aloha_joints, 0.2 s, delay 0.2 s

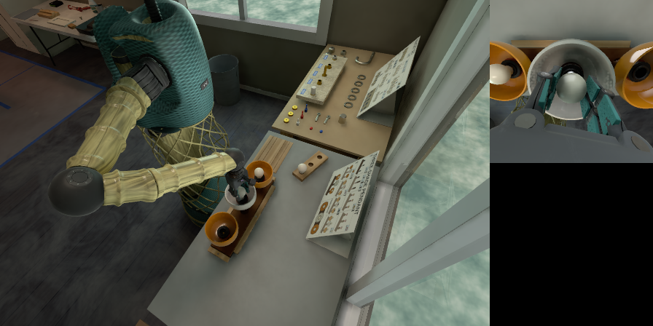R joints 114 63 37 133 -105 -60 91, 494 -305 212, 0 -1 -100, -36 -93 0, 44. Torso joints 826. Base. Camera 828 -752 1144, -33 51 -80, 90 43 -10
[1.987, 1.106, 0.647, 2.330, -1.835, -1.056, 1.580, 0.40, 0.826, 0.000, 0.000, 0.000]

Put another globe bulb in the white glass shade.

[1.924, 1.143, 0.723, 2.327, -1.846, -1.096, 2.411, 0.34, 0.826, 0.000, 0.000, 0.000]
